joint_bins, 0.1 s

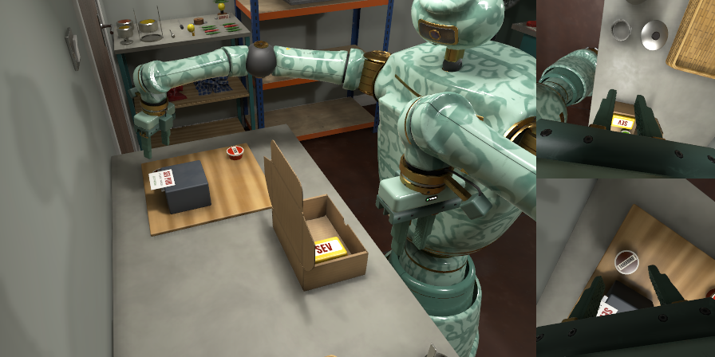R joints 110 37 -102 45 122 -104 92, 664 -436 982, 11 -16 -98, -80 -60 1, 65. L joints 119 58 -77 117 -123 140 -89, 413 262 1101, 1 -1 -100, 99 -14 1, 28. Torso joints 261. Base. Camera 803 606 1575, -33 -74 -58, -90 44 -4

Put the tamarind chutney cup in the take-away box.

126 127 128 127 127 130 127 152 128 128 128 128 128 128 128 65 128 128 128 128
